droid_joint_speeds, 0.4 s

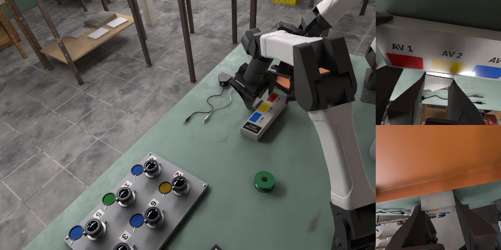R joints 22 1 133 17 55 -48, 333 -111 21, 13 68 -72, -98 19 -1, 60. L joints 47 45 65 53 101 30, 403 -56 21, 34 -9 -94, 26 96 1, 46. Camera 188 621 658, 42 -56 -71, -87 -48 -14

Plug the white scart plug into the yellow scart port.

[0.00, 0.00, 0.00, 0.00, 0.00, -0.01, 0.34, -0.05, 0.16, -0.29, 0.29, -0.13, 0.12, 0.52]
